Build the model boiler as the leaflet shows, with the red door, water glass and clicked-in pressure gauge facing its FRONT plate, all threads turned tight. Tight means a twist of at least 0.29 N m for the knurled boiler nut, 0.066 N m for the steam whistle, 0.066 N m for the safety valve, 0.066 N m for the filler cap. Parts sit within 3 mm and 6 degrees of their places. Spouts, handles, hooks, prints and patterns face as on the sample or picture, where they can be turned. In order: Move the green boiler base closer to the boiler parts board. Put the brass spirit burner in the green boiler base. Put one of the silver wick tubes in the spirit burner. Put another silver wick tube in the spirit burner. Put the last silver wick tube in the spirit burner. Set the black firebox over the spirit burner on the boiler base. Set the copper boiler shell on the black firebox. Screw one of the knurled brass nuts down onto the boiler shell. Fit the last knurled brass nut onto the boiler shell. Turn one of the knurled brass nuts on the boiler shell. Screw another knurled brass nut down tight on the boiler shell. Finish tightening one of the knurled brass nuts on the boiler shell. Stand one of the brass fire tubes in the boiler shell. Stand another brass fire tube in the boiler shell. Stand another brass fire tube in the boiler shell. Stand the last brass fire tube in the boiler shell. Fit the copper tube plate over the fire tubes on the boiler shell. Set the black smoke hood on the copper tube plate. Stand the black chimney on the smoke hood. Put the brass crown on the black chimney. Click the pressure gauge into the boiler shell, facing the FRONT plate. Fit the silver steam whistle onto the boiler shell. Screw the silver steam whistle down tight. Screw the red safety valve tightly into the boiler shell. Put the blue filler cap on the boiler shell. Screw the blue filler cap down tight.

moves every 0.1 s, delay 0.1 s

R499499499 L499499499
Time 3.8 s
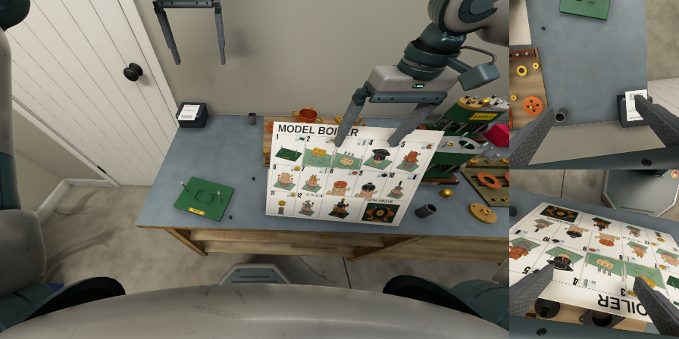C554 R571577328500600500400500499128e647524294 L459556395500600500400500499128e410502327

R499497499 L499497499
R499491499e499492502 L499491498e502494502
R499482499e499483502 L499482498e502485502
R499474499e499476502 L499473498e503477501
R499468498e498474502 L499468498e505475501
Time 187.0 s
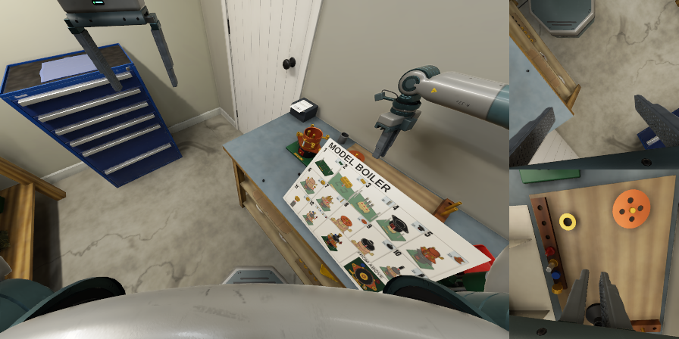C554 R622625359506598480593502537018e652548292 L431556359500600500401500484128e370502300

R563508460503493501500
R563507460503492501500
R562507460503492501500
R563507460503492501500
R563507460503492500503
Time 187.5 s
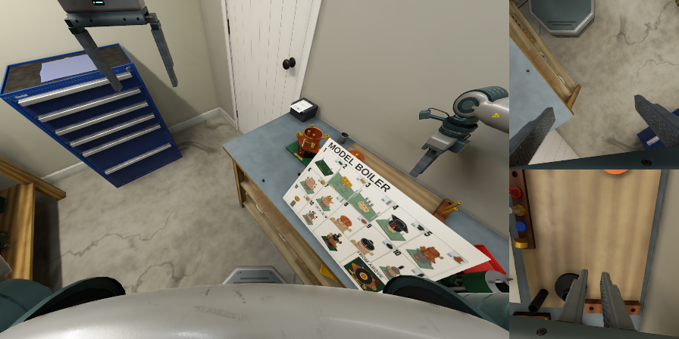C554 R654629340506599486587502549021e664550266 L431556359500600500401500484128e370502301

R562507461502492500500
R560506462502493500500
R552506467502494500500
R542505473502495500500
R526508482502496500500
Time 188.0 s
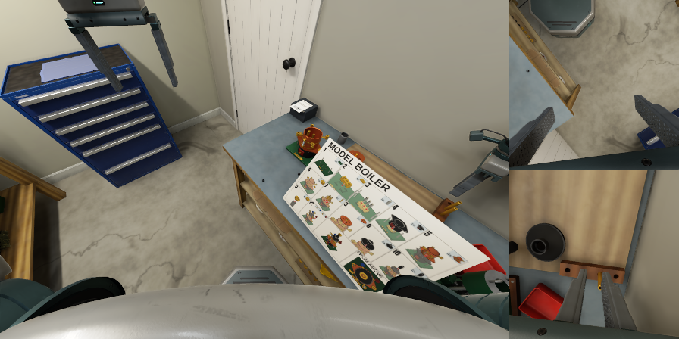C554 R682633323506599490581501559024e667551246 L431556360500600500401500484128e370502301

R514510490
R505508496
R501503498500500499500
R499500499
hold
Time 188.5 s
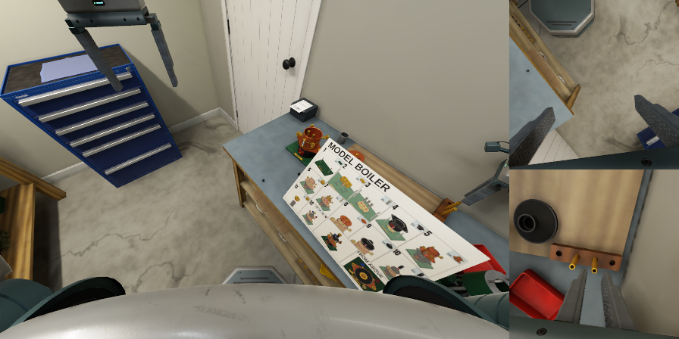C554 R689637318506600492578500562024e668551242 L431556360500600500401500484128e370502301

hold
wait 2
R498498500
R497498500
hold
hold
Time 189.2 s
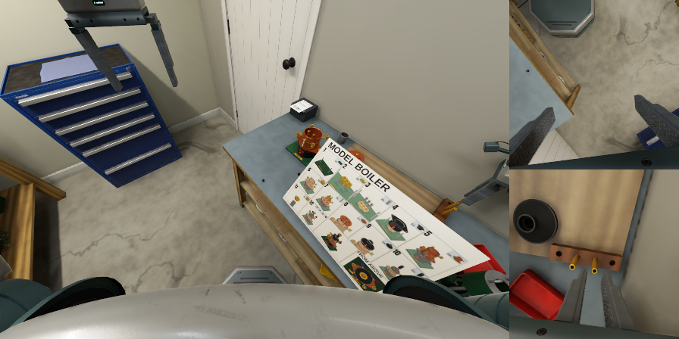C554 R689637318506599492578500562024e668551242 L431556360500600500401500484128e370502301

hold
R499504499
R499510500
R499515500
R500517500
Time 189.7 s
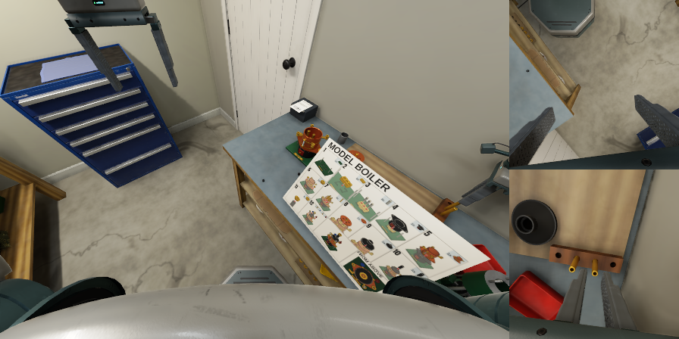C554 R689640318506599492578500562024e668551242 L431556360500600500401500484128e370502301

R500516499
R499513499
R499507499
hold
hold
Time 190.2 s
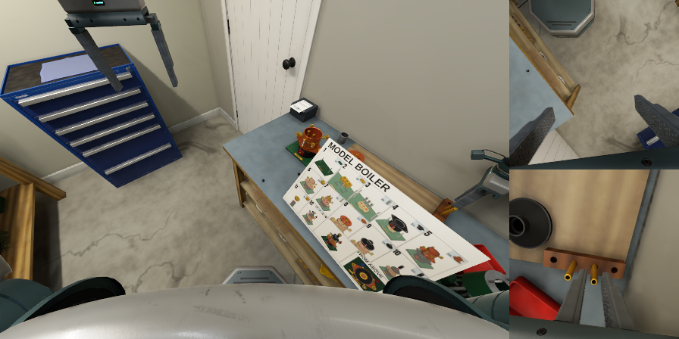C554 R689646319506599492578500562024e667552244 L431556360500600500401500484128e370502301

R499498499500500500495
hold
R499498499500500500495
hold
R499499499500500500496
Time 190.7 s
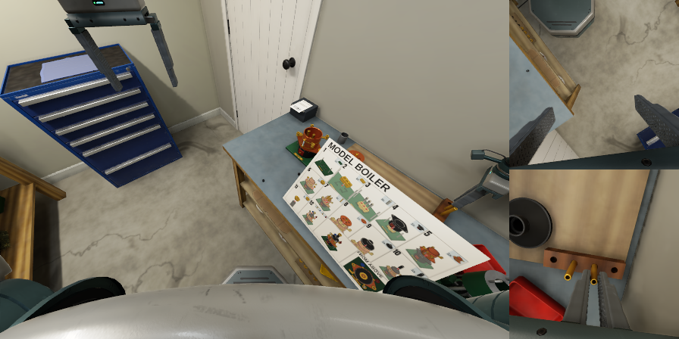C554 R689646318506599492578500562014e667552245 L431556360500600500401500484128e370502301

hold
R499499499500500500497
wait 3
R499490499
R499480499
R499464500
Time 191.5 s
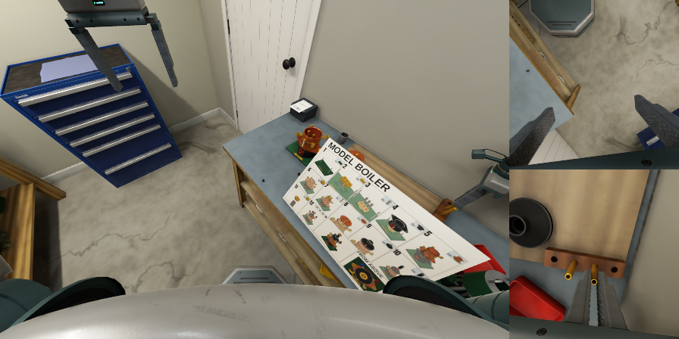C554 R689645318506599492578500562010e667552244 L431556360500600500401500484128e370502301

R498453500
R493449503500501500500
R486453507500503500500
R475463515500505500500
R465473523500507500500
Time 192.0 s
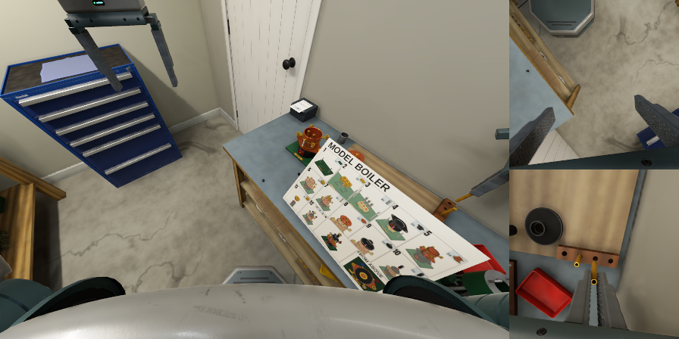C554 R686625321506600492580500560010e668550242 L431556360500600500401500484128e370502301

R452482532500509500500
R443487539500511500500e495496540 Le502500502
R438490542500513500500
R436489544500514500500
R434490544500513500500
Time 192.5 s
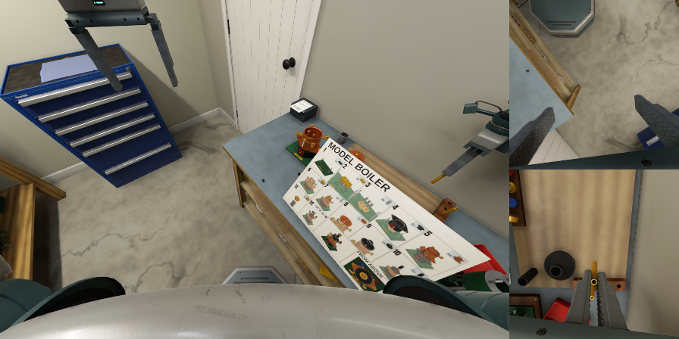C554 R663618337505600492589500546010e666549255 L431556360500600500401500484128e370502301

R436491542500513500500
R436491542501513501500e481494554
R436490542501513501500e478492554
R437490543501513500500e474491555
R437490542500513500500
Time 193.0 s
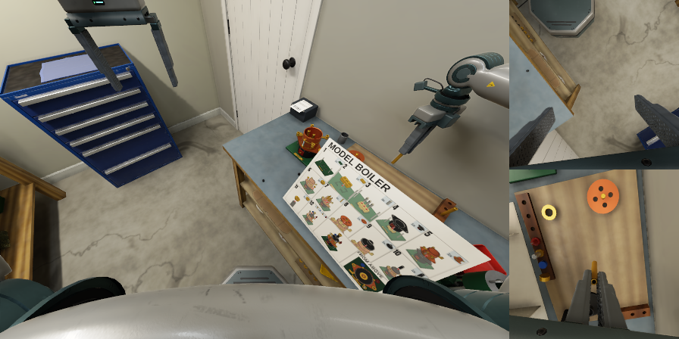C554 R634614357503600491596500527010e659546279 L431556359500600500401500484128e370501301

R437490543500513500500
R436490543500513501500
R436491543500513500500
R436491542500513500500
R437491542501513500500
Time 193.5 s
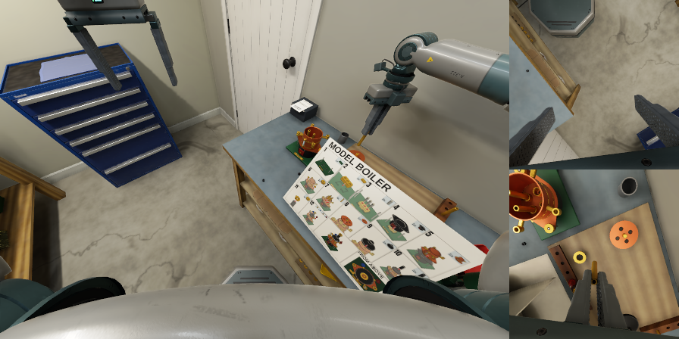C554 R605610377501599489600500506010e643543304 L431556359500600500401500484128e371501300

R437491542501513500500
R438492541501512500500
R441495539501511500500
R451504533501510500500
R463514525501508500500
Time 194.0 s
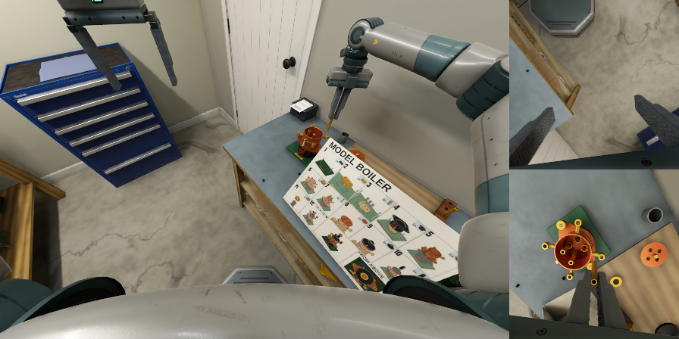C554 R577607396499599490599500487010e620541325 L431556359500600500401500484128e371501300

R476529516501505500500e471513516
R486539510501503500500
R494540504
R498532501
R500518499
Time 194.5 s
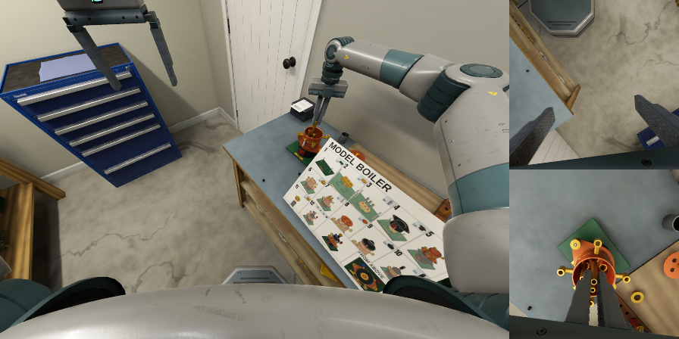C554 R568621403498599490598500480010e607547332 L431556359500600500401500484128e371501300

hold
hold
hold
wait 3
R501500499
R502500498
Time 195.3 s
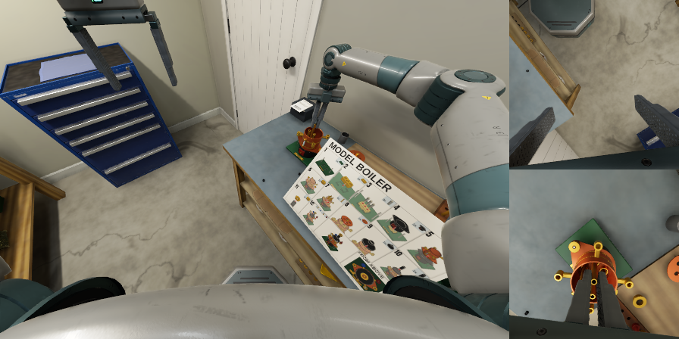C554 R568625403498600490598500480010e607550332 L431556359500600500401500484128e371501300

hold
hold
hold
R500500499
R500502499
R500505499
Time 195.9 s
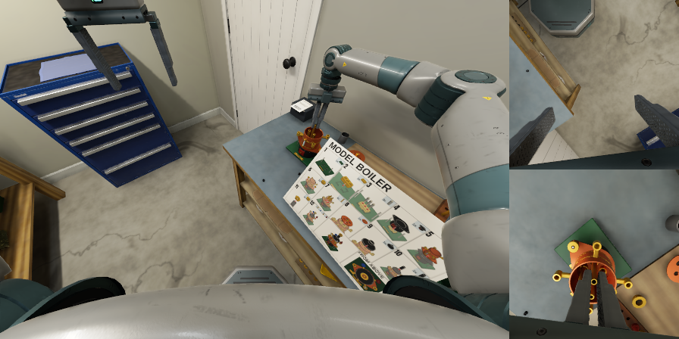C554 R569625403498600490598500480010e608550332 L431556359500600500401500484128e371501300

R500507499
R500508499
R500507498
R500507498
R500506498
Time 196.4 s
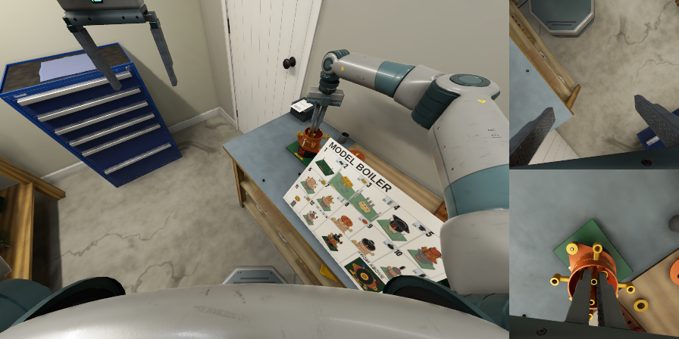C554 R569629403498600490598500480010e607552332 L431556359500600500401500484128e371501300

hold
hold
hold
R500500499500500500505
hold
hold
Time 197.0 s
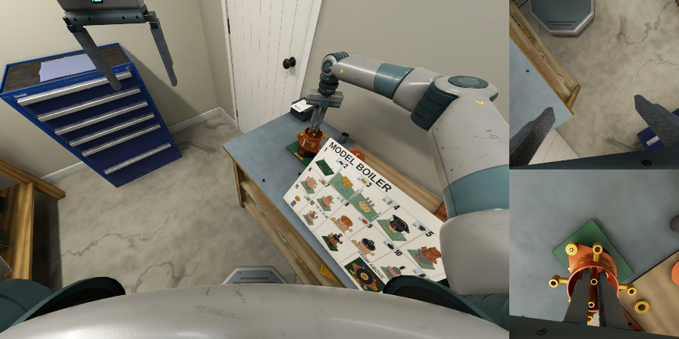C554 R569630403498600490598500480015e607553333 L431556359500600500401500484128e371501300

hold
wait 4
R501489498
R502478497500501500500
R505467495500502500500
R510465491500504500500
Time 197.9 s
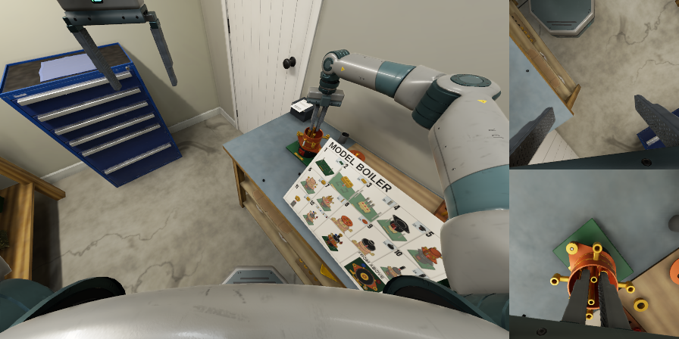C554 R569627402498600490598500480015e608551332 L431556359500600500401500484128e371501300

R517474485500507500500
R526487478500511500500
R538498468500516500500
R549503460500520501503
R556506454500523501500
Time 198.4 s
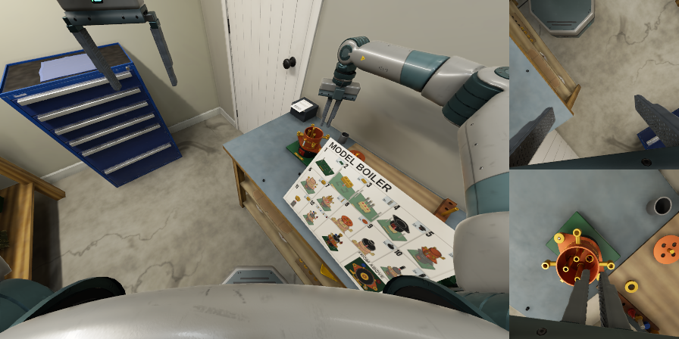C554 R576618397498600491595500469015e620546325 L431556359500600500401500484128e371501300

R558507451500525500500
R558508451500525500500
R559508451499525499500e545502447
R559509451499525499500e541502445
R558508451500525499500e537502444
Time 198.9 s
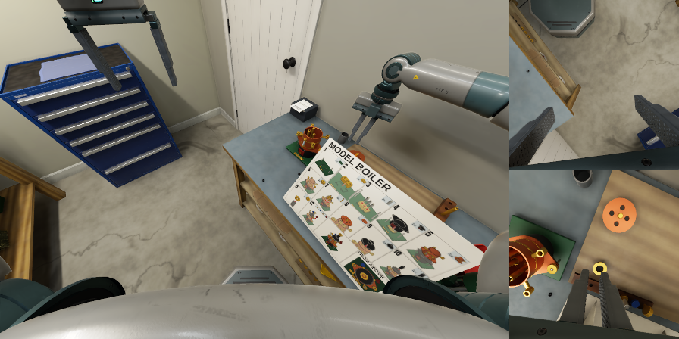C554 R604622374494600494575500433018e646548302 L431556359500600500401500484128e370501300

R558508451500525500500e534504441
R559508451500525500503
R559508452500525500500
R558508452500524500500
R558507452500524500500
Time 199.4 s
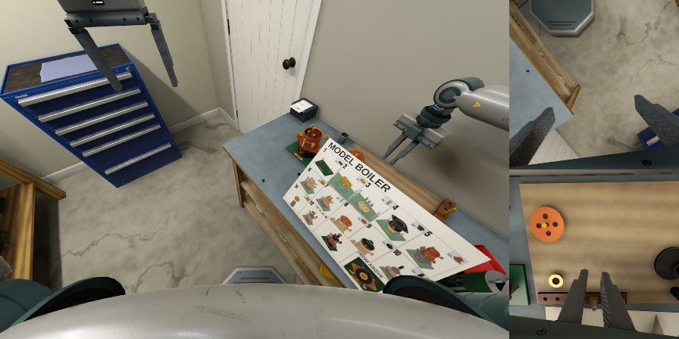C554 R631627352493600497542500409021e661550273 L431556359500600500401500484128e370502301

R558508451500525500500
R558508451500525500500
R558508452500525500500
R558508452500525501500
R557507453499524501500
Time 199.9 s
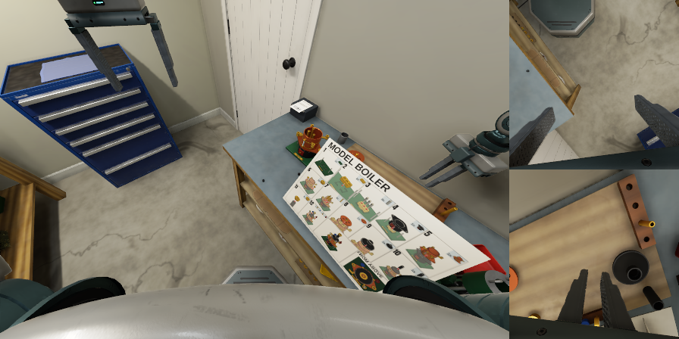C554 R659631331491600501504501400021e667551246 L431556360500600500401500484128e370502301

R550506459499521501500
R539506467500517500500e499502475
R525509478500511500500
R514511487500506499500
R505508494
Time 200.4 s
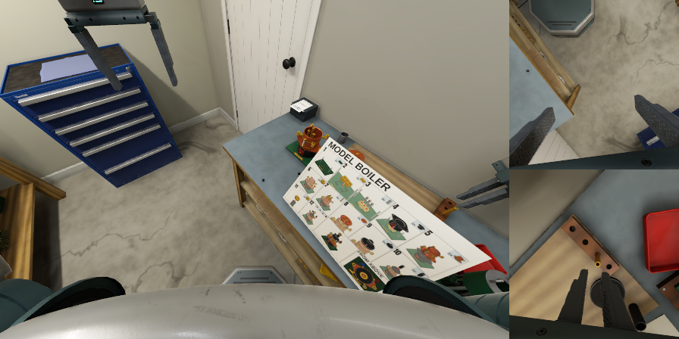C554 R680634314490599503473500404021e668550230 L431555360500600500401500484128e370501301

hold
R499499499500500500500
hold
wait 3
R498499500
hold
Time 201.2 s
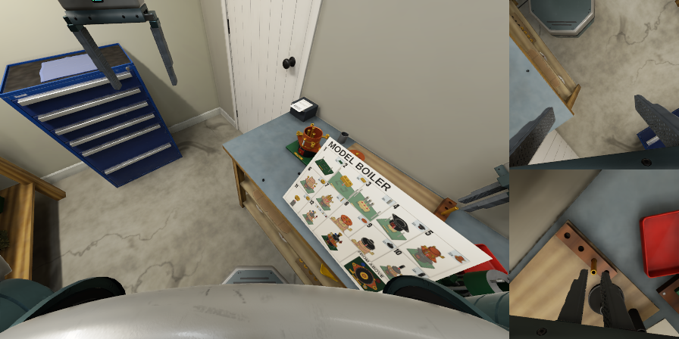C554 R681636313490599503471500404021e668550230 L431555360500600500401500484128e371501301

R498498500
hold
hold
hold
R499504499
R499510499
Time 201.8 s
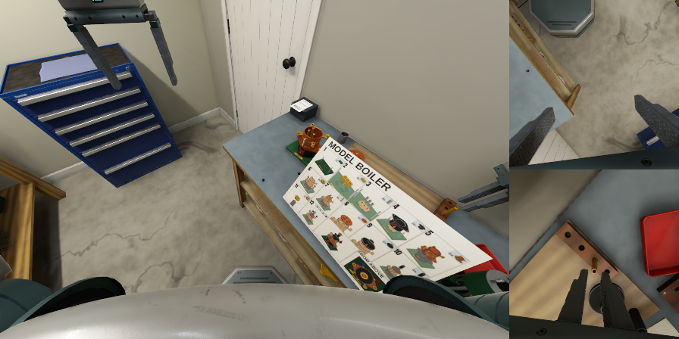C554 R681636313490599503471500404021e668550230 L431555360500600500401500484128e371501301

R499515499
R500517499
R500516499
R499513500
R499507499
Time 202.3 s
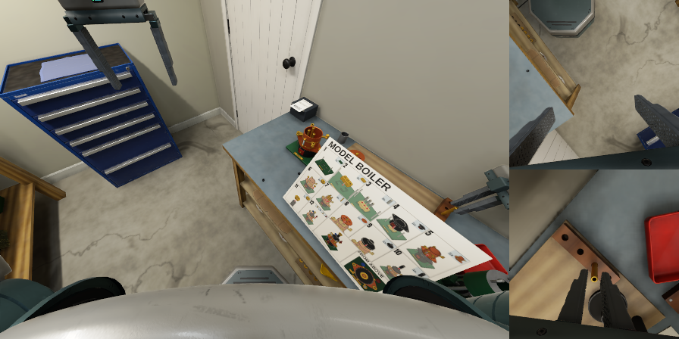C554 R681643313490599503471500404021e668550232 L431555360500600500401500484128e371501301

R499502499
hold
R499499499500500500495
hold
R499499499500500500495
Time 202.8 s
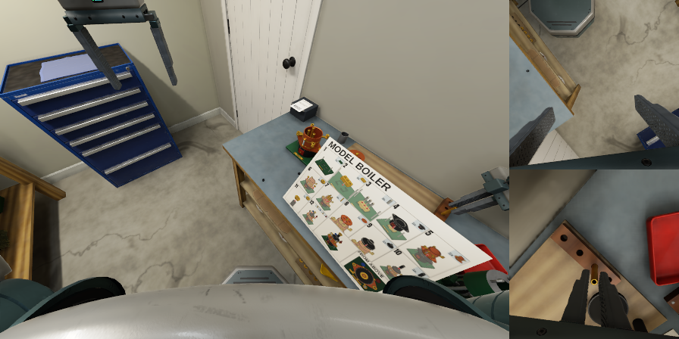C554 R681645313490599503471500404016e668550233 L431555360500600500401500484128e371501301

hold
R499498499500500499497
hold
R499498499500500500497
hold
